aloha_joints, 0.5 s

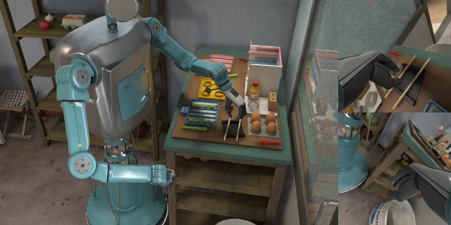R joints 27 32 -54 85 72 -56 -70, 350 -117 684, 0 0 -100, -10 100 0, 19, tips 15 30 124, 24 64 125, 6 64 126. L joints 23 39 -24 114 25 -77 32, 491 260 873, 0 0 -100, -100 5 0, 20, tips 15 -29 125, 24 -64 125, 6 -64 126. Torso joints 323. Base. Camera 891 -976 1836, -42 69 -59, 87 50 -3
[0.409, 0.676, -0.421, 1.993, 0.445, -1.352, 0.550, 0.21, 0.015, -0.029, 0.125, 0.024, -0.064, 0.125, 0.006, -0.064, 0.126, 0.463, 0.563, -0.948, 1.488, 1.262, -0.973, -1.216, 0.20, 0.015, 0.030, 0.124, 0.024, 0.064, 0.125, 0.006, 0.064, 0.126, 0.323, 0.000, 0.000, 0.000]

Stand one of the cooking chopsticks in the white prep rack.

[0.431, 0.537, -0.443, 1.838, 0.193, -1.394, 0.762, 0.21, 0.015, -0.029, 0.125, 0.024, -0.063, 0.125, 0.006, -0.064, 0.126, 0.463, 0.563, -0.948, 1.487, 1.263, -0.973, -1.217, 0.20, 0.015, 0.030, 0.124, 0.024, 0.064, 0.125, 0.006, 0.064, 0.126, 0.323, 0.000, 0.000, 0.000]
